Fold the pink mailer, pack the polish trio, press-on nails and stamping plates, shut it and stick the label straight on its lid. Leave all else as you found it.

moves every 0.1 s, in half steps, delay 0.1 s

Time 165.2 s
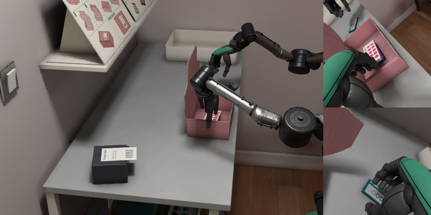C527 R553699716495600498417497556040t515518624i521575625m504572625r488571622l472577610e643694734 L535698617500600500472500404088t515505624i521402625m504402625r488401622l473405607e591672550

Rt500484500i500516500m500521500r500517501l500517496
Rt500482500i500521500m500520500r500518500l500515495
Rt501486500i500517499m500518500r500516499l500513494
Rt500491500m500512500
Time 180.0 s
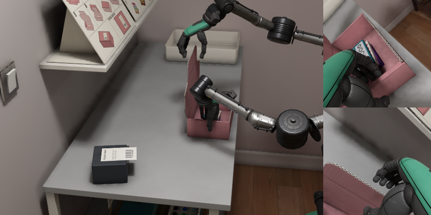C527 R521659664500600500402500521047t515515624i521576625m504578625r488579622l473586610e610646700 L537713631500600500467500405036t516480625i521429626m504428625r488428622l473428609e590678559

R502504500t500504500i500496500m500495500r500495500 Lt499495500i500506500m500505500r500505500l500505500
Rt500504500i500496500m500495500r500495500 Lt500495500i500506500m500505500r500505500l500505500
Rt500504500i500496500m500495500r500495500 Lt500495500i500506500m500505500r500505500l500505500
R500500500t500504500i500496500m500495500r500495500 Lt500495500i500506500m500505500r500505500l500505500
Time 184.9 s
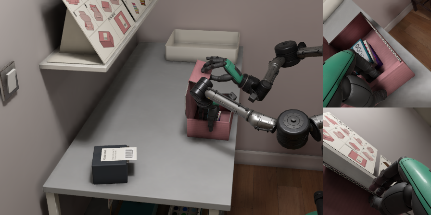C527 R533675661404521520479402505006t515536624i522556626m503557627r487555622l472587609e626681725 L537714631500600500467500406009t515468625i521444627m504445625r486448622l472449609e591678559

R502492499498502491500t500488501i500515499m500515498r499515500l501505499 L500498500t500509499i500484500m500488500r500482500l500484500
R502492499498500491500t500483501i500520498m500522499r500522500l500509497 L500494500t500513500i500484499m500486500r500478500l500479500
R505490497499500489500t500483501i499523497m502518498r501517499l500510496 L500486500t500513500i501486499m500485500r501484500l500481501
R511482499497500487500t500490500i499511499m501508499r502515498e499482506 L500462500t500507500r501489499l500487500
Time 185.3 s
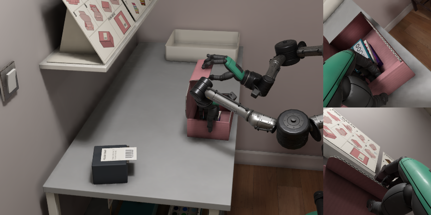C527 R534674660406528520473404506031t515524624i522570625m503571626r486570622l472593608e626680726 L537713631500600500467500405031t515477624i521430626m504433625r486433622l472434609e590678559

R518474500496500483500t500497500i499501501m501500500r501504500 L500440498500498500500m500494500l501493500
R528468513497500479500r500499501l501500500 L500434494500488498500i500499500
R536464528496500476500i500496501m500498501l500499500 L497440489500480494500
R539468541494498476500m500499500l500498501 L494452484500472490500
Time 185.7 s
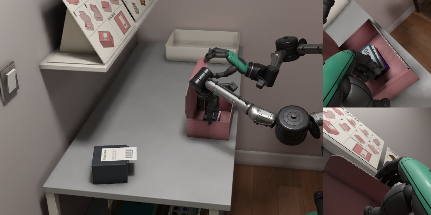C527 R538669661410540519461408508048t515515625i521579625m504579625r488581621l472599605e627675728 L537703630501600500471500404047t515484624i521422626m504423625r487423621l473420610e590674558

R537474550493496478500r500499500l500498501e546470548 L490462481500466490500
R527484556491492479500r500499500l500497502e557472553 L491468479502464490500
R517494558486488480500l500496502e566478551 L493466480502466490500
R510502560484488482500l500496502e570484548 L493466478500466490500
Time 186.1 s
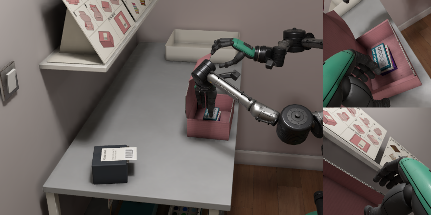C527 R546665671418556513445417512047t515516625i521577625m504578625r488578621l472597606e636670739 L536694626508600502494503400047t515484624i521422626m504423625r487422621l473420610e590671553

R508502560483486484500l500496501e574482543 L491466479500464490500
R506504559483486484500l500496501e575482537 L493468480500464490500e507484473
R506504559483486484500l500497501 L491466479500466490500
R508504560483486484500l500497501 L491466477502466490500
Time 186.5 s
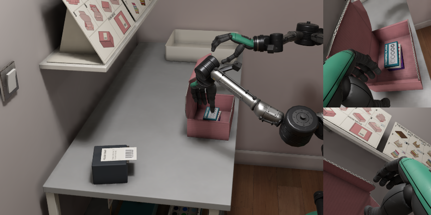C527 R548666683426567497434427516047t515516625i521577625m504578625r488578621l472591608e652666748 L534687622515599506521503402047t515484624i521422626m504423625r487422621l473420610e592669548

R508506560484486482500l500496501 L493468478502466490500
R504506557484486482500l500498500 L493468480502466490500
R502506552483488484500l500498500 L490470483502464490500
R492506541482490481500l500498500 L483476487505466489500
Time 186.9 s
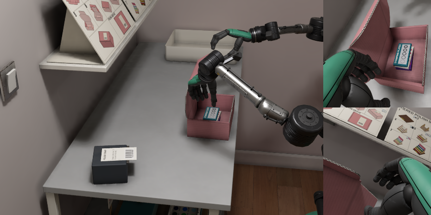C527 R550667695436574481423438517047t515516625i521577625m504578625r488578621l472587609e666662752 L533679617520597512545502411047t515484624i521422626m504423625r487422621l473420610e593666543

R483506529482492479500l500496500 L477484492509468490500
R475508518483494477500l500496500 L472492495513468491500
R470510511485496478500l500496500 L471494499515468491500
R471508509485496478500l500497500 L471494499515468491500
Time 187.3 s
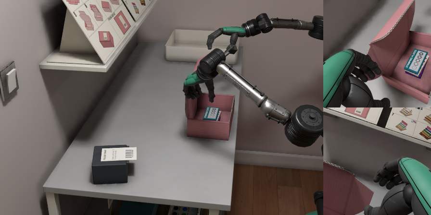C527 R547669702449579467414452519046t515516625i521577625m504578625r488578621l472583609e667661752 L528675616523594523566502425047t515484624i521422626m504423625r487422621l473420610e594665541

R470508511485498478500 L473494500513468491500e504498491
R470508513483498477500 L473494502513468491500
R470508513483496477500 L473494502515466491500
R470508511485496478500e460492486 L473496500515466491500
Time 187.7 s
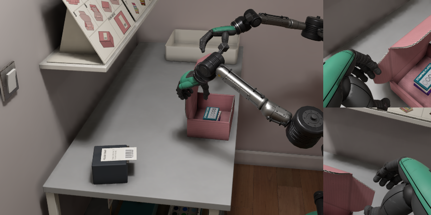C527 R541671704463582457407470522046t515516625i521577625m504578625r488578621l472580609e658661750 L522674617522590538582504443047t515484624i521422626m504423625r487422621l473420610e594666540

R470508511485496478500 L473496500515468491500
R470508511485498478500 L473494502515468491500
R472510512484498480500 L473494502515470491500
R477508511488498483500 L479496501510474492500
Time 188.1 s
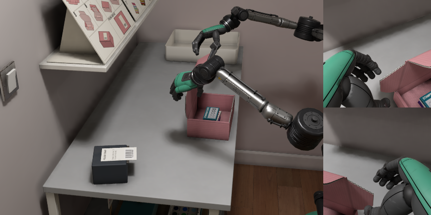C527 R535673706479581446403489522046t515516625i521577625m504578625r488578621l472580609e649660747 L516673617517583553594503466047t515484624i521422626m504423625r487422621l473420610e595667539

R484506506491498487500 L485496501507482496500
R493502502 L494496500504490499500
hold
hold
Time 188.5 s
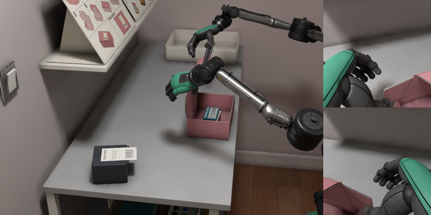C527 R531674707487578439402500520046t515516625i521577625m504578625r488578621l472580609e643661744 L512672618512579560598501479047t515484624i521422626m504423625r487422621l473420610e595667539

R500500500
Rt500503500i500498500m500497500r500497500l500497500 Lt500497500i500504500m500503500r500502500l500501500
R503506497t500505500i500495500m500495500r500495500l500495500 L503506505500502502500t500494500i500506500m500505500r500505500l500503500
R506512491501500504500t500505500l500495500 L507512512501502504500i500506500
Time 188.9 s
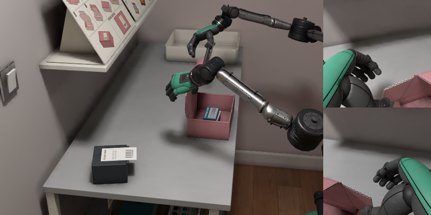C527 R531674707487579440402499521044t515517625i521576625m504576625r488576621l472578609e643661744 L512672618512579560598501479044t515483624i521424626m504424625r487423621l473420610e595667539

R505524481t500505500i500495500m500495500r500495500l500495500 L509524521t500496500i500506500m500505500r500505500l500503500
R498534473501502502500t500505500i500495500m500495500r500495500l500495500 L509536529501500502500t500496500i500506500m500505500r500504500l500503500
R493542469t500505500m500495500r500495500l500495500 L508542533i500506500m500505500r500504500l500503500
R491542469t500505500i500495500m500495500r500495500l500495500 L507542531t500496500i500507500m500505500r500504500l500503500
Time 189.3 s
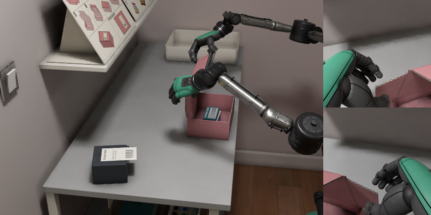C527 R532680703485579441402497521031t515523625i521570625m504570625r488570621l472572609e644663744 L514678623511579561598503479031t515477624i521432626m504431625r487429621l473424610e596670538

R494530476t500505500i500495500m500495500r500495500l500495500 L504530524t500496500i500507500m500505500r500504500l500504500
R498518485t500506500i500495500m500495500r500495500l501495500 L504518516t500496500i500507499m500505500r500504500l500504500e500500502
Rt500506500i500495500m500495500r500495500l501495500 Lt500496500i500507499m500505500r500504500l500504500
R500500498t500505500i500495500m500495500r500495500l500495500 Lt500496500i500506500m500505500r500504500l500505500
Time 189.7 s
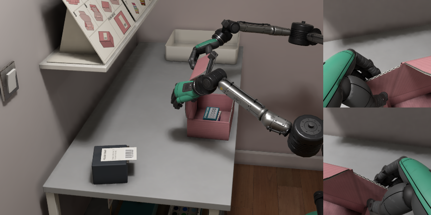C527 R530686698485579441402497521019t515530625i521564625m504564625r488564621l472566609e643665744 L515684628511579561598503479019t515473624i521441625m504437625r487434621l473429610e595672540

Rt500506500i500495500m500495500r500495500l500495500 Lt500496500m500505500r500504500l500505500
Rt500506500i500495500m500495500r500495500l500495500 Lt500496500i500501500m500505500r500504500l500506500
R502500500t500506500i500495500m500495500r500495500l500495500 L502500500500498500500t500496500i500499499m500505500r500504500l500506500
R504498499498504501500t500506500i500495500m500495500r500495500l500495500 L504500499500496500500t500495500m500505500r500504500l500506500
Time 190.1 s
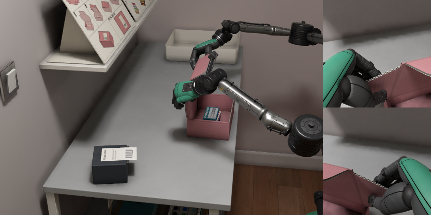C527 R530686698485579441402497521006t515536625i521558625m504557625r488558622l472559609e643665743 L514684627510579561598503479010t515468624i521444626m504443625r487439621l472435610e596672539

R509498498498514501500t500506500i500495500m500495500r500495500l500495500 L509500498502486500500t500495500i500499500m500505500r500504500l500506500
R514500495498524501500i500494500m500495500r500495500l500496500 L515500499502476500500t500495500m500501500r500504500l500506500
R518502494498532501500t501509497i500497499m500499499r500499499l500496500 L519500499502468499500t500495500i500499500r500505500l500506500
R518502492496536501500t501516494i500495497m500498498r500497499e522488512 L521500499504466499500t500499500m500501499r500505500l500506500
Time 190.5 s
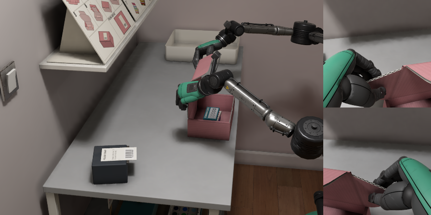C527 R532686698476578442406496534000t515539626i521553626m504554626r487553622l472554609e646664745 L516684627502578563600504492004t515463625i521443625m504446626r487444621l472443610e597672537

R519502490496536501500t502521491i499493495m500497497r501496498 L523502499504464499500t501494498i500503499m500505498r501501500
R519502490494536499500t502519492m500495497r501496498 L522502501504464499500t502488495i499507498m500506497r501503499l500503499
R517502490492536498500r501494498 L519502505505464495500t502483493i499509497m500506497r501504498
R513502489490536498500r501495498 L517502506506464493500t502485494
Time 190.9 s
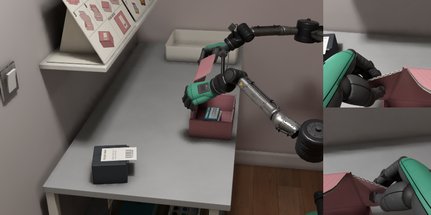C527 R536687696461576448418498558000t515541624i520554625m504555625r487555622l472552609e650663747 L520684627486576564598503518000t515461624i521447624m504446625r487444622l472448609e599673533

R512502486491536496500 L517502508506464493500m500507497
R512502484489536495500 L518502509506464491500i500504499
R510502484488536497500 L517502513508466492500e486498523
R511502480488534497500 L519502515508466492500
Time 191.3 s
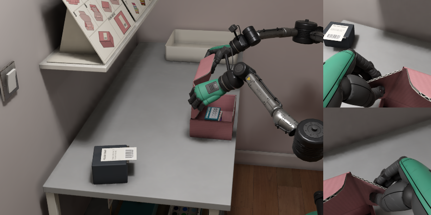C527 R538687694450574455436503577000t515541624i520554625m503555625r488555622l472552609e648664746 L523685628473574562590496544000t515461624i521447624m503447625r487445622l472449609e598674536

R510502478486534497500e471498485 L518504519510466494500
R508504475486536499500e464498479 L519504521510464494500
R507504473487536501500e463502476 L519504523512466495500
R505504472487534503500 L517504525513466497500i500507497m501506498r500501500
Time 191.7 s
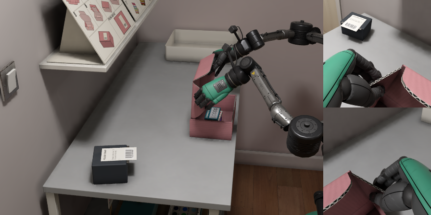C527 R539687691439571464459511591000t515542624i520555625m504554625r488553621l472552609e642664743 L526685631460571558575489565000t515460624i521446625m503447625r488448621l472449609e595674542

R503506472486530505500 L515506524513468499500
R505510472487526509500t502516493i500489496r500499499 L517510525512474503500
R513516474494516517500 L522516520511484513500
R518522478498508526500t501515494i500489497 L525522514511492523500
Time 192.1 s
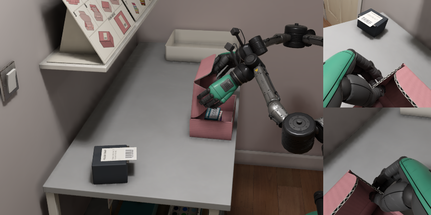C527 R541688687427564475479515597000t516542624i520557625m503556625r488553621l472552609e635666738 L529685633445564553559485579000t516460623i521444625m504446626r488448621l472449609e592676550

R521528481502500532500 L529528509511500530500t500488496e514526479
R523532483504496534500 L529532507510504533500
R522534485504496534500e523546508 L525536506508506533500e522542477
R519536488504496534500t499514494m501492497r500499500e524556504 L523538506508506533500e529554482
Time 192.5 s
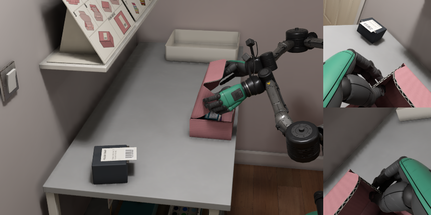C527 R546691685413545479480506598000t516542624i520558626m503556625r488553621l472552609e638671739 L534689633430546555559494581000t517460623i522444625m504445626r488448621l472449609e595681547

R517538490506496534500e527558500 L522540503508504533500e533558483
R516536494506496532500e529556499 L518540500508504533500t499488496m501509496r500501500e534556486
R513530497503494528500e533554498 L513534497506504526500i499510496e532544485
R510524502503496519500t499514495i500487495m501493497e533550498 L507528496504504517500e526532486
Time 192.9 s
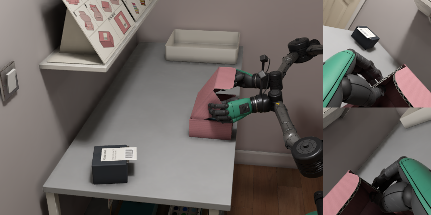C527 R550697685405524481479495598000t516542624i521557626m504556625r488553621l472552609e644683740 L538694631421523557560504580000t517460624i522445625m504445626r488448621l472449609e601692543

R505516503502498509500e523532498 L503518497502504509500
hold
Rt499517494m500495498 Lt497487495r500501499
hold
